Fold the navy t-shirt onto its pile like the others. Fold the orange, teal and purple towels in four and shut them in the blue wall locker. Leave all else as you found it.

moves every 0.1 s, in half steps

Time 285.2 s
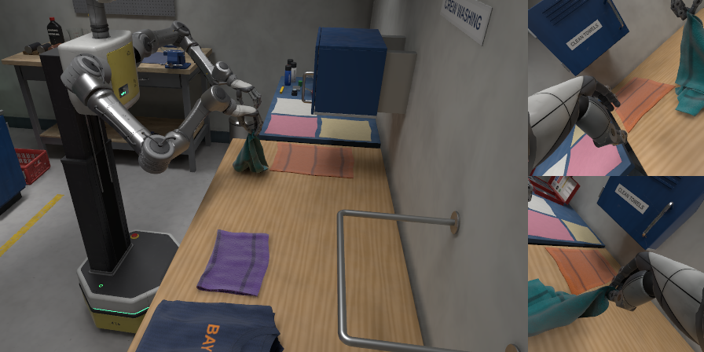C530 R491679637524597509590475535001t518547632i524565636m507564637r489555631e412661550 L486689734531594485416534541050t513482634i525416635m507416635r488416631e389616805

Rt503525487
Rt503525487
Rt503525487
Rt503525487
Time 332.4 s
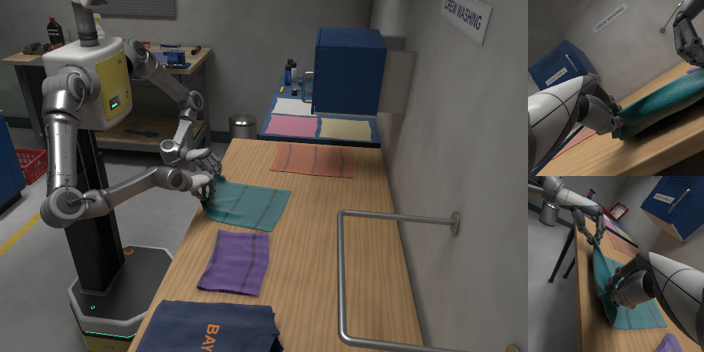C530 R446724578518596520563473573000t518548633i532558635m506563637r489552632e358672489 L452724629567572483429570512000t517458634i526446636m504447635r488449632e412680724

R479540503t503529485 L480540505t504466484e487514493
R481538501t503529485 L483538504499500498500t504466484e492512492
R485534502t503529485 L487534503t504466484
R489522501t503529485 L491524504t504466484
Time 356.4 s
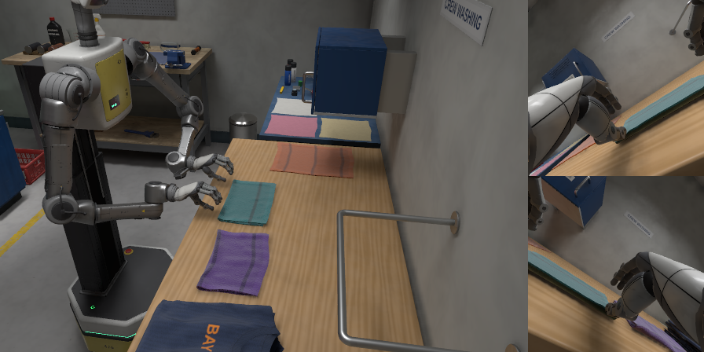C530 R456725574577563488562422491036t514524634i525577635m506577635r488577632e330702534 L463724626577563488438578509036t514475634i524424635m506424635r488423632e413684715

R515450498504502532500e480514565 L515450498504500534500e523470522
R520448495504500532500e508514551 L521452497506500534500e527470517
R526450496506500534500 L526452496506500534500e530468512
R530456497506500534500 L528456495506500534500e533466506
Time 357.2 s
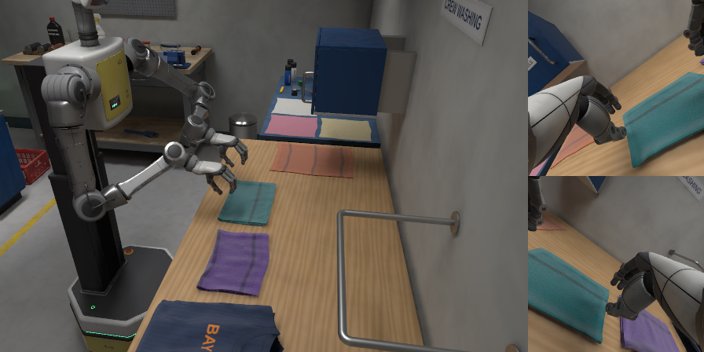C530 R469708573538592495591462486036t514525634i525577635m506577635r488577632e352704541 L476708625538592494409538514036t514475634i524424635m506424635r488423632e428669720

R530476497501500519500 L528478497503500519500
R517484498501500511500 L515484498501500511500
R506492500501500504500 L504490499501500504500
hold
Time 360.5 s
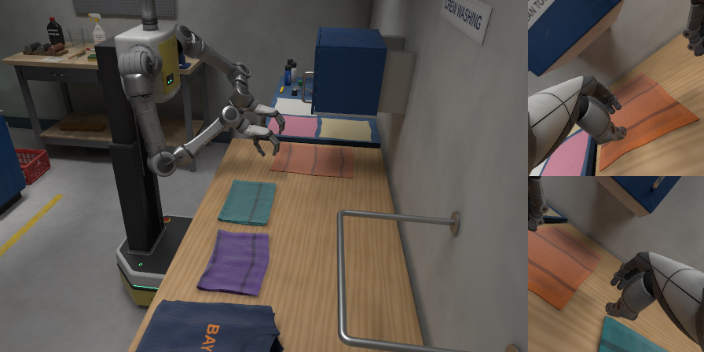C530 R508706644531595495594469486036t514525634i525577635m506577635r488577632e399703612 L516706696530595495406531514036t514475634i524424635m506424635r488423632e468665790

R498498500t500499500i500501500r500501500 L498498500t500501500i500499500m500499500r500499500
R503502503t500498500i500502500m500502500r500502500 L503502503t500502500i500498500m500498500r500498500
R511504505500500502500 L513504507500500502500
R524510510501500504500m500501500 L528510513501500504500
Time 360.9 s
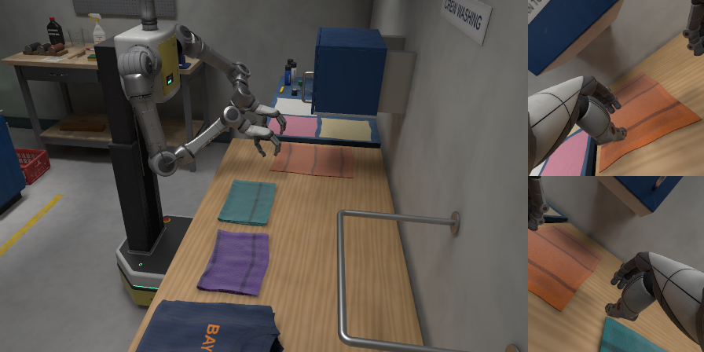C530 R510707645530595495594470486039t514523634i525578635m506579635r488579632e400703613 L518707697529595495406530514039t514477634i524422635m506422635r488421632e468664791

R537516517502500507500 L541516518500500506500m500499500
R548520522502500509500e555488510 L552522521502500509500
R554522524502500509500e568478492 L560524525502500509500
R556526522500502508500e567476496 L562524526502500509500
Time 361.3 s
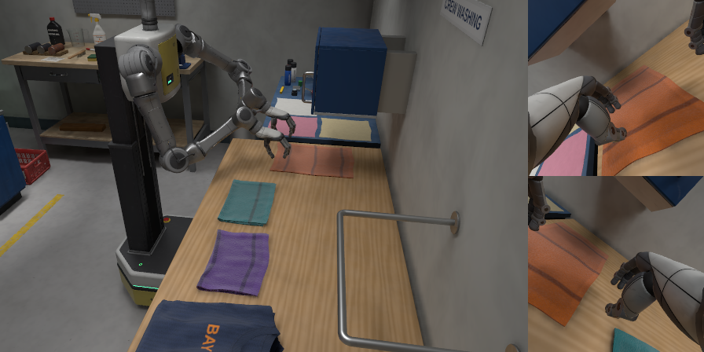C530 R521712650523597496596476486039t514523634i525579635m506579635r488579632e411700614 L530712702523597497404523515040t514477634i524422635m506421635r488421632e470661793

R556526522502502509500e569472497 L562524524500500508500
R556524522502500509500e569468495 L560524523500500508500
R557524520502500509500e567468504 L560526523500502508500
R559526521502500509500e569464503 L560526523502502509500
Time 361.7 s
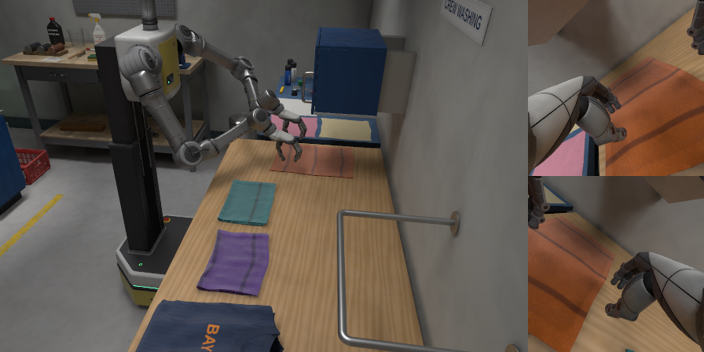C530 R533718655516599497597484485039t514523634i525579635m506579635r488579632e425694614 L543718707516599497403516516040t514477634i524422635m506421635r488421632e473657792

R560526523502500509500e571460505 L562526524502500509500
R564524524504502509500e578450509 L566526523501500511500
R568524525503502511500e581446522 L568526523503502511500
R569524521503502513500 L568524523503502513500
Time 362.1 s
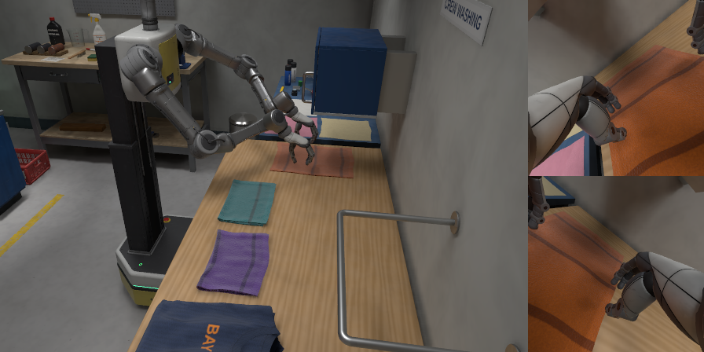C530 R548725660507600498598493483039t514523634i525579635m506579635r488579632e441684617 L558725712507600499402507517040t514477634i524422635m506421635r488421632e477654788

R563526520503500513500 L563526520501502513500
R544530513504500509500 L544528513502500509500
R526532504503502505500 L525530506503500505500e514502460
R511526499 L509526498e508506469
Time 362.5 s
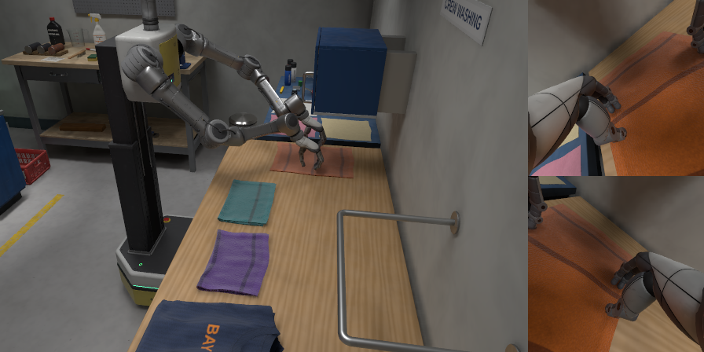C530 R557732663500600500598500482039t514523634i525579635m506579635r488579632e451677626 L567732715500600500402500518040t514477634i524422635m506421635r488421632e481652781

R502520499500500500500 L503518497500500500500
R500514498 L498516500
R498510500 L498512500
R498508500 L497508497
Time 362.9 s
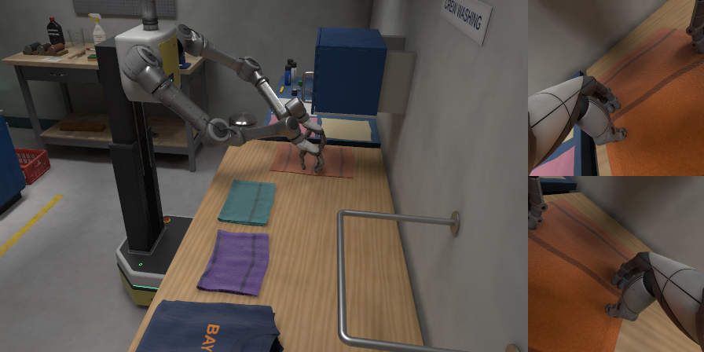C530 R557735663500600500598500482039t514523634i525579635m506579635r488579632e452677628 L567735715500600500402500517040t514477634i524422635m506421635r488421632e481654778

R496506499 L497504497
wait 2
Li501499500
hold
Rt500502500i500499500m500499500r500498500 Lt500498500i501501500m500501500r500502500
Rt501505500i500496500m500495500r500494500 Lt501495500i500504500m500504500r500506500
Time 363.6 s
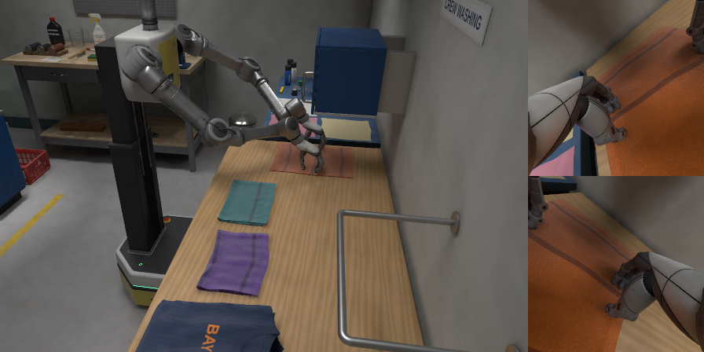C530 R557735663500600500598500482039t514523634i525578635m506578635r488578632e452677628 L567735715500600500402500517039t514477634i525422635m506422635r488422632e481654778

hold
Rt501505500i500496500m500495500r500494500 L496502499i500504500m500504500r500506500
Rt501504500i500496500m500495500r500494500 Lt501496500i500504500m500504500r500506500
Rt501504500i500496500m500495500r500494500 Li500504500m500504500r500506500
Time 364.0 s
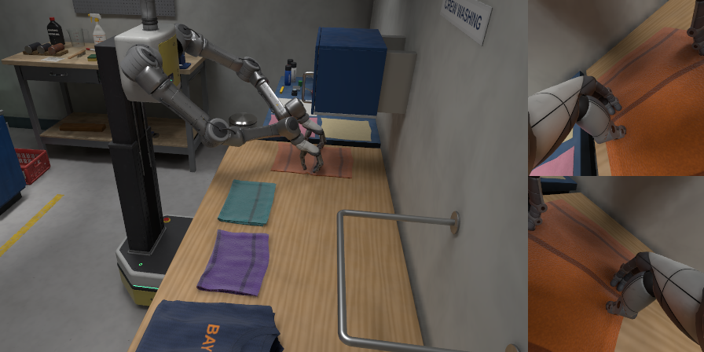C530 R557735663500600500598500482028t515528634i525573635m506572635r488570632e452677628 L567735715500600500402500517030t515473634i525427635m506427635r488430632e481654778

R499502498t501504500i500496500m500495500r500494500 Lt501496500i500504500m500504500r500506500
Rt501505500i500496500m500495500r500494500 Lt501496500i500504500m500504500r500506500
Rt501505500i500495500m500495500r500494500 Lt501495500i500504500m500504500r500506500
Rt501505500i500495500m500495500r500494500 Lt501495500i500504500m500504500r500506500
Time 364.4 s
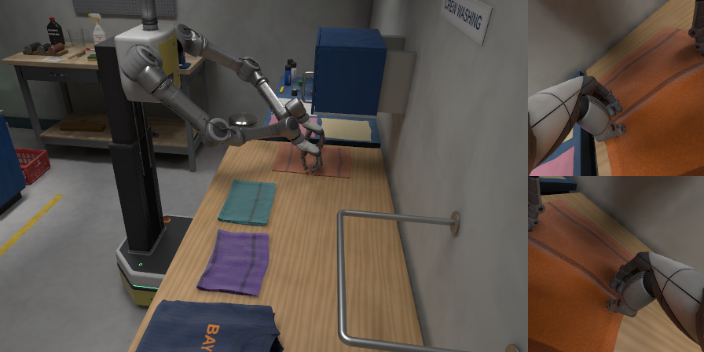C530 R557735662500600500598500482020t515531635i525569635m506568636r488562632e452677629 L567735715500600500402500517022t515469634i525431635m507431635r488438632e481654778

Rt501505500i500495500m500494500r500494500 Lt501495500i500505500m500504500r500506500
Rt501506500i500495500m500494500r500494500 Lt501495500i500505500m500505500r500506500
Rt501506500i500495500m500493499r500494500 Lt501495500i500506500m500505500r500506499
Rt501506500i500494500m500493499r500494499 Lt501495500i500506500m500505500r500506499
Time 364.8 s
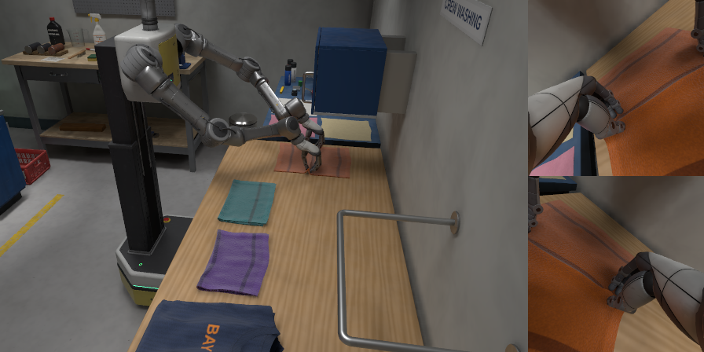C530 R557735663500600500598500483008t516538635i525563636m506561636r488555632e452676629 L567735715500600500402500517013t516465635i525435636m507435636r488446631e481654778

Rt501505500i500494500m500494500 Lt501494500i500507500m500506500
Rt501506500i500494500m500494500 Lt501495500i500507500m500506500
Rt501508499i499493499m500493499 Lt501495500i500507499m500506500
Rt501503499i499492499m500492499r500499500 Lt501494500i500508499m500506500
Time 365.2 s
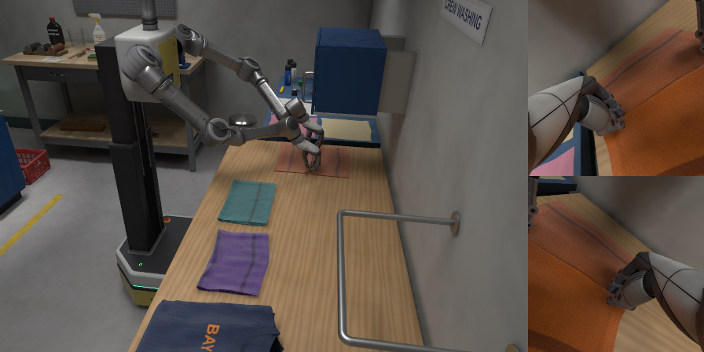C530 R557735663501600500598499483004t516538636i526559637m507557637r488552631e452676629 L567735715500600500402500517004t516461635i526441636m507441636r488448631e481654778

Rt501507498i499495498m500496498 Lt500498499i499508498m500507499
Rt503520494i498489496m499493496 Lm500508499
Rt504533487i496484493m499491494 Lt502487497i498507498m499505498
Rt505541481i495479490m499488493 Lt503474491i496512495m499506496
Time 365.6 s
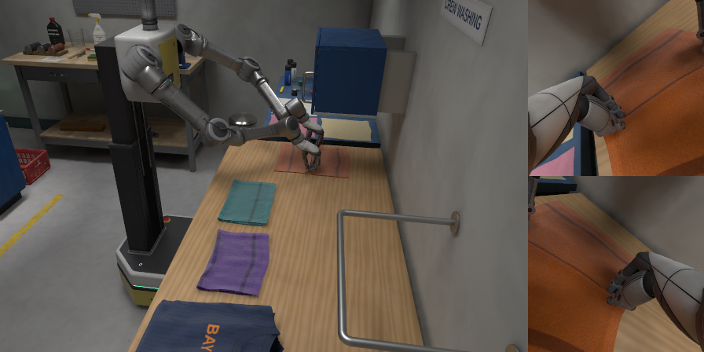C530 R557735663500600500598500483001t517539636i525557636m507555636r488551631e452676629 L567735714500600500402500517001t516462636i526445636m507445636r488448631e481654778

Rt505540481 Lt505462484i495518492m499509494
Rt505539482m498488494 Lt505461482i495521490m499510494
Rt505539481 Lt505461482
Rt505539481 Lt505462482
Rt505539481m496488494 Lt505462482
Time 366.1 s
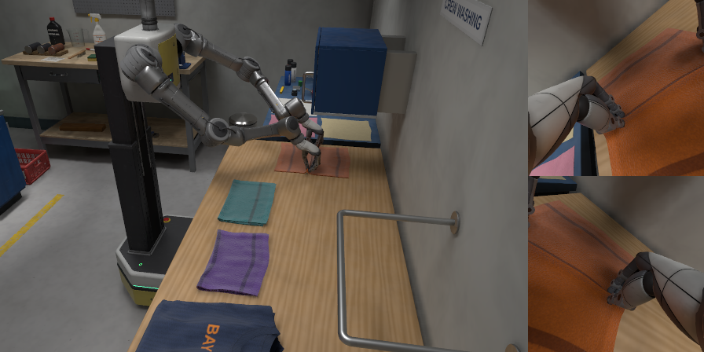C530 R557735663500600500598500482000t517539635i525556636m509556636r488551631e452676629 L567735715500600500402500517000t517460635i525444636m506445635r488448631e481654778

Rt505539482 Lt505462482
Rt505539482 Lt505462482
Rt505539481 Lt505462482
Rt505539481i496479490 Lt505462482
Rt505539482 Lt505462482
Rt505539482 Lt505462482
Rt505539481 Lt505462482
Rt505539481 Lt505462482
Rt505539481 Lt505462482
Rt505539481 Lt505462482
Rt505539481 Lt505462482
Rt505539481 Lt505462482
Rt505539481 Lt505462482
Rt505539481 Lt505462482
Rt505539481 Lt505462482
Rt505539481 Lt505462482
Rt505539481 Lt505462482
Rt505539481 Lt505462482
Rt505539481 Lt505462482
R497504497t505539481 L498504500t505462482
R497502497t505539481 L498502501t505462482
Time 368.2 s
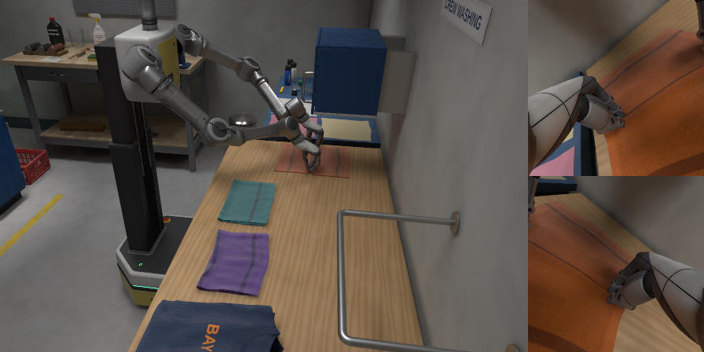C530 R557735663500600500598500483000t517540635i524557636m506555636r488551631e452676629 L567735714500600500402500517000t517460635i525444636m506445635r488448631e481654778

R497498497t505539481 L496498501t505462482
R494496499t505539481 L496496501t505462482
R494492499t505539481 L496492501t505462482
R494488499t505539481 L494488500t505462482
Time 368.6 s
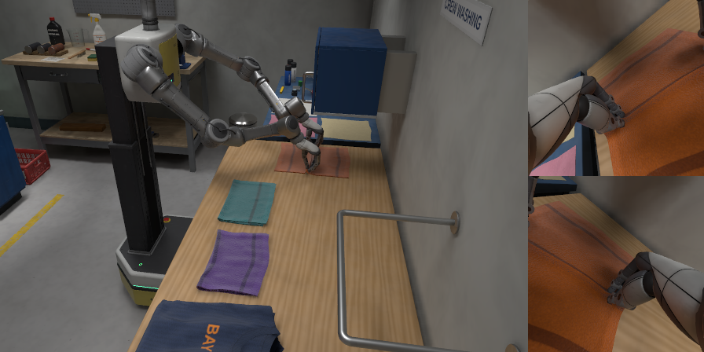C530 R557734663500600500598500482000t517540635i524557636m506555636r488551631e451677628 L566734715500600500402500517000t517459635i525444636m506445635r488448631e481653779

R494488499t505539481 L492488498t505462482
R492490498500500498500t505539481 L494490500500500498500t505462482
R492486498499500496500t505539481 L491486502499500496500t505462482
R490482500500500494500t505539481 L489480501500500494500t505462482i495522490
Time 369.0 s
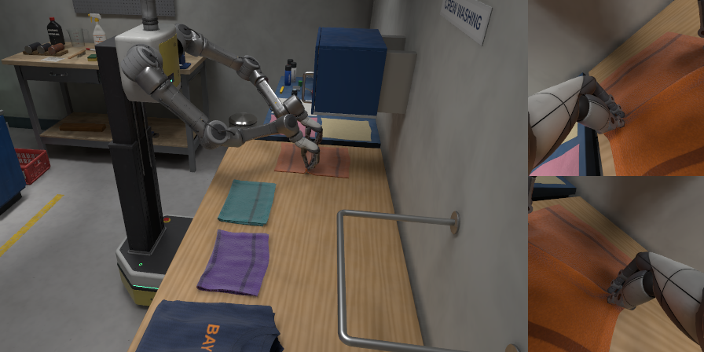C530 R556731662502600500598498482000t517540635i524557636m506555636r488551631e450678626 L565731715502600500402502517000t517459635i525444636m506445636r488448631e481653781

R485478500500500494500t505539481 L485476500500500494500t505462482
R484474498500500494500t505539481 L484474500498500493500t505463482
R484470498498500491500t505539481 L481470501498500491500t505463482m500511494
R482468499498500491500t505539481 L479468501498500491500t505463482
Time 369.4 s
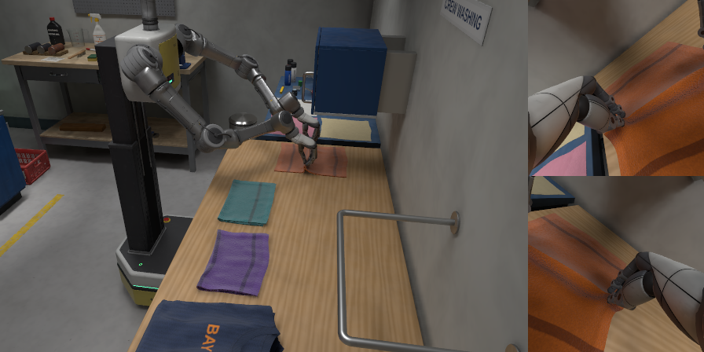C530 R553726663508600499598492483000t517540635i524557636m506555636r488551631e447680623 L562726715508600499402508517000t517458635i526445636m508445635r488448631e478653786

R477466500498500491500t505539481e488508481 L477466502498500491500t505463482
R475464500498498491500t505539481e489506477 L473464501498500491500t505463482
R473462499498498491500t505538481e491502471 L471462501499500489500t505463482
R471460501500500490500t505538481e490502473 L471460499500500490500t505463482e492492523
